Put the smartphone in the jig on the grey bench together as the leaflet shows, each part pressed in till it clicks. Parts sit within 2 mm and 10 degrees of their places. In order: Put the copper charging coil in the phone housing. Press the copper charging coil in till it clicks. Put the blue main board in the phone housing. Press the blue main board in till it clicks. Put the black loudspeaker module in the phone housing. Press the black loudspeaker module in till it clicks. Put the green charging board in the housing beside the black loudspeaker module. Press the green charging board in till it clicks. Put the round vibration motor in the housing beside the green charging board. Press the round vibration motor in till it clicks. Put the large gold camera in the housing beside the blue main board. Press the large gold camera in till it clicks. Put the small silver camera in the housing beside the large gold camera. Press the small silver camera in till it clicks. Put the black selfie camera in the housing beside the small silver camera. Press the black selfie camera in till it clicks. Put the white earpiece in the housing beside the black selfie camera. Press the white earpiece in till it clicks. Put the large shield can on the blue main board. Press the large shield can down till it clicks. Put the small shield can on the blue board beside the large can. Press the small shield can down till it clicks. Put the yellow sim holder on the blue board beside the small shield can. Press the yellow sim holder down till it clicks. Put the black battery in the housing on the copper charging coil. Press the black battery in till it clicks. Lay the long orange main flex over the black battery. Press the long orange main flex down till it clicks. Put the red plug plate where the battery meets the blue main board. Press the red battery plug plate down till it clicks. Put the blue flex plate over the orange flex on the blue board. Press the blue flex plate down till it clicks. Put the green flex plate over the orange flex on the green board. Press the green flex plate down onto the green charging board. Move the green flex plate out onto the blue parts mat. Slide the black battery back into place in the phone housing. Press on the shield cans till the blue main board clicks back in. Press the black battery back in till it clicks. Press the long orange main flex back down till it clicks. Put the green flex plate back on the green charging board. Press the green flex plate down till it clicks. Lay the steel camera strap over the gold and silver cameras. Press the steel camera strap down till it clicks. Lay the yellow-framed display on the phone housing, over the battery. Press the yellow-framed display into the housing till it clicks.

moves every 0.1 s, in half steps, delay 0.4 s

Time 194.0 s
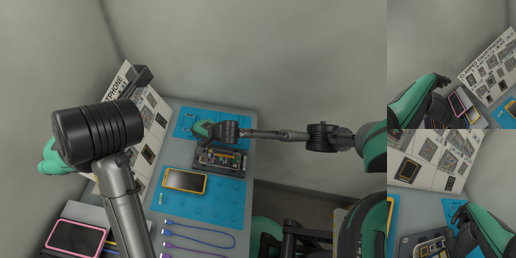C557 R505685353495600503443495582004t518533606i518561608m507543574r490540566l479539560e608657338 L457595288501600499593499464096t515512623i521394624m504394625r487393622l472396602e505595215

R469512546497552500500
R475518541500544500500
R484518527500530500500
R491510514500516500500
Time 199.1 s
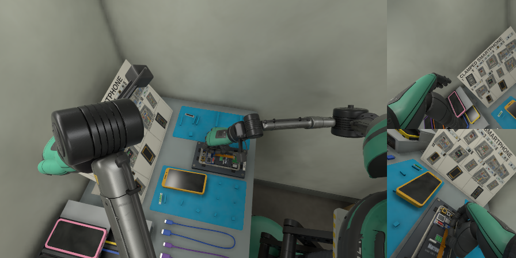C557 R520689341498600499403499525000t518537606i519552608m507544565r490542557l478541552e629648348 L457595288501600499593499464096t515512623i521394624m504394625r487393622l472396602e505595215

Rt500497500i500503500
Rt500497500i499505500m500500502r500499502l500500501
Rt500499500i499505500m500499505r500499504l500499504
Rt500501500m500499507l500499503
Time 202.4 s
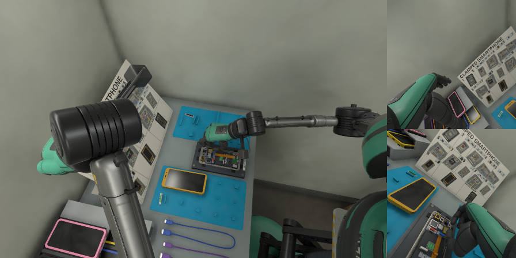C557 R517683344488599501404488525004t519533610i518559608m506543574r490541566l479539559e631647348 L457595288501600499593499464096t515512623i521394624m504394625r487393622l472396602e505595215

R488500487
R471502473499498496500
R450506456498496491500
R436506442499494490500
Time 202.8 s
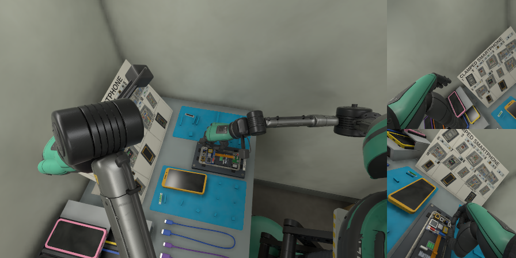C557 R517683344488599501404488525001t517535607i518559608m506543574r490541566l479539559e631647348 L457595288501600499593499464096t515512623i521394624m504394625r487393622l472396602e505595215

R429504435499494490500
R429500435496496490500
R432500435496496490500
R430498433499494490500
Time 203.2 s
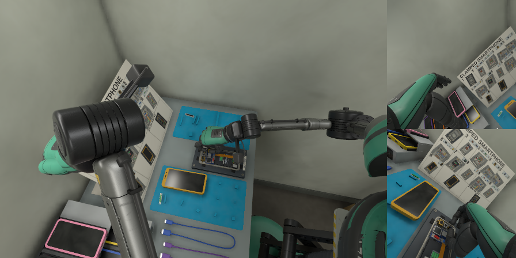C557 R512684338491600500403492524002t517535607i518559608m506543574r490541566l479539559e623651346 L458595288501600499593499464096t515512623i521394624m504394625r487393622l472396602e505595215

R429498435499494490500
R429498435499496490500
R430500436496496490500
R432502438498496491500
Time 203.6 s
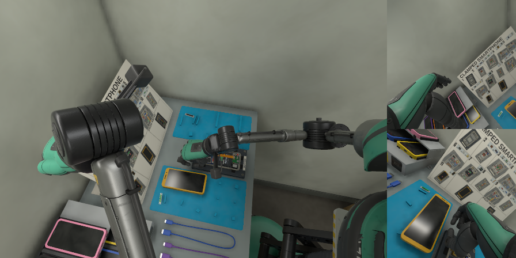C557 R497684324499600498402500520002t517535607i518559608m506543574r490541566l479539559e603655339 L457595288501600499593499464096t515512623i521394624m504394625r487393622l472396602e505595215

R438510442498496491500e427474460
R448518450499496493500e439468474
R465518467e460474485
R481514482499500499500e481488490
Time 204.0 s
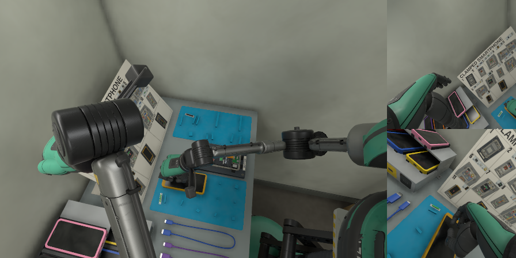C557 R482684310508600497402508516002t517535607i518559608m506543574r490541566l479539559e583654330 L457595288501600499593499464096t515512623i521394624m504394625r487393622l472396602e505595215

R495508494
hold
hold
R500500500
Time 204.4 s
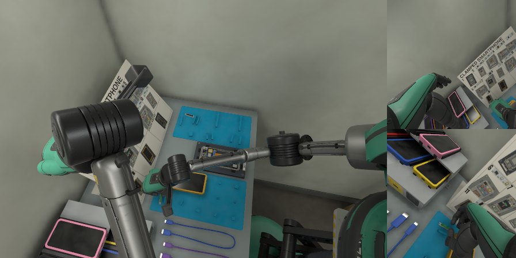C557 R471687300514599497402514513002t517535607i518559608m506543574r490541566l479539559e570648323 L457595288501600499593499464096t515512623i521394624m504394625r487393622l472396602e505595215

hold
hold
hold
R499516493500498500500
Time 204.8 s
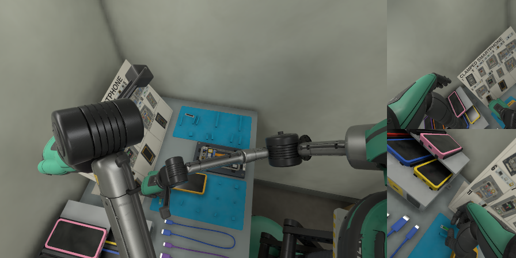C557 R470688299514599496402514513002t517535607i518559608m506543574r490541566l479539559e569648323 L457595288501600499593499464096t515512623i521394624m504394625r487393622l472396602e505595215

R498530489
R499530490
R499520496
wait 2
Rt500499500i500497500
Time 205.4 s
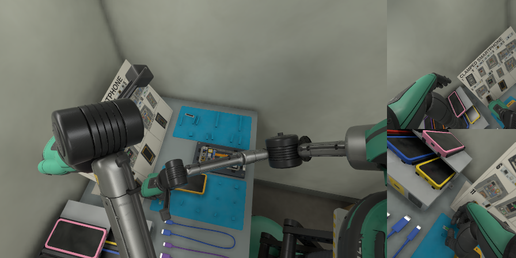C557 R470691298514599497402514512002t517535607i518559608m506543574r490541566l479539559e569648321 L457595288501600499593499464096t515512623i521394624m504394625r487393622l472396602e505595215

Ri501495500
Ri501495500
Ri500495500
Rt500502499i500499499
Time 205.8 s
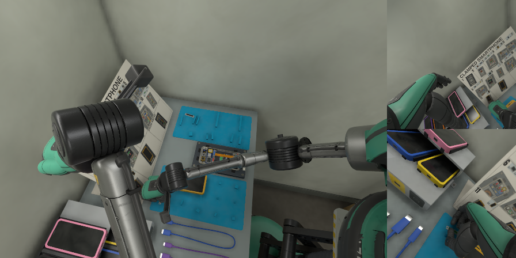C557 R470694297514599496402514512002t517535607i518559608m506543574r490541566l479539559e569648321 L457595288501600499593499464096t515512623i521394624m504394625r487393622l472396602e505595215

Rt501505498i501497498m500500498r500500498l500501498
Rt501505498i501497498m500500497r500500497l501500497
R500492500m500500497l501501497
R501482501t500500501i499500500m500500502r500499502l500500502
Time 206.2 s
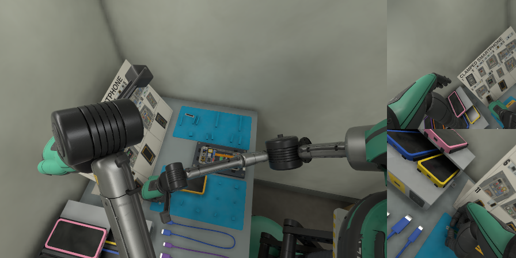C557 R470694297514599496402514512000t517534607i519553608m506543574r490541566l479539559e569649321 L457595288501600499593499464096t515512623i521394624m504394625r487393622l472396602e505595215

R516458510501500501500t500503499i500498499m500500501r500500501l500500501
R536442519501502501500m500500497r500501498l500501498
R559456531500504503500t500504498i500496499m500500497r500500497l501500497
R578478540501506504500m500500497r500500497l501500498
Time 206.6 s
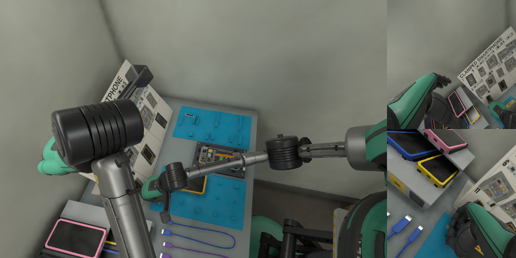C557 R470693297514599496402514512000t518537606i520552607m506544571r490541563l479539557e569648321 L457595288501600499593499464096t515512623i521394624m504394625r487393622l472396602e505595215

R589494547501506504500i501496498m500500497r500500497l500500498
R591498545501506504500t501504498l500500498
R591502545501506504500m500500497r500501497l500501498
R589500547501506504500
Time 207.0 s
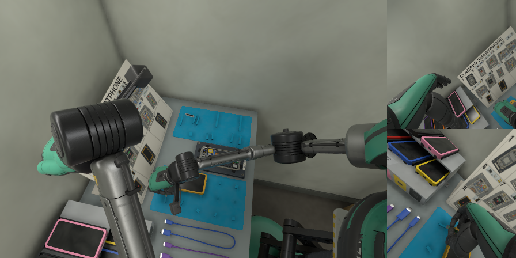C557 R479684302512599497402512514000t517537606i519552608m506543570r490541562l479540556e575650327 L457595288501600499593499464096t515512623i521394624m504394625r487393622l472396602e505595215

R589500547501506504500m500501498r499501498l500501499
R591500545500506503500
R591502545501506504500
R589500547501506504500e604460542
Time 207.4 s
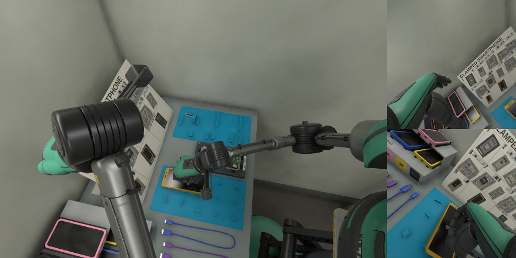C557 R497684312507600497402507519000t517537606i519552608m506544566r491541559l479540553e594654337 L457595288501600499593499464096t515512623i521394624m504394625r487393622l472396602e505595215

R588500545501506504500e604446542
R585502545501506504500
R578508540501504504500
R566512532500504503500
